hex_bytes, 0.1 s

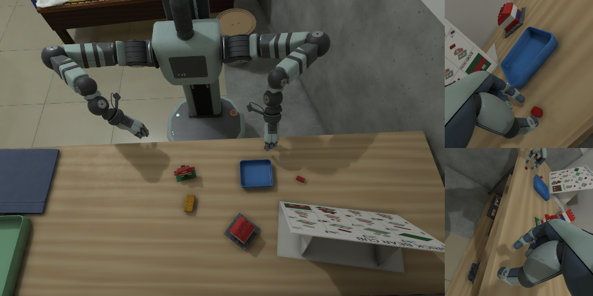R -371 975 526, 4 100 -2, 94 -5 -34, 21, tips 12 15 105, 13 62 105, 5 37 62, -8 34 55. L 135 1005 480, 1 100 -5, -1 5 100, 16, tips 12 -20 104, 13 -59 105, 5 -36 62, -8 -34 55. Base. Camera 1037, -4 91 42, 100 4 0

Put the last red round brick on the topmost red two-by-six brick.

800800800800800800BC18008008008008008008008008008008008008077FB84180F8027A9D03800800800800800800800800800800800800800800800
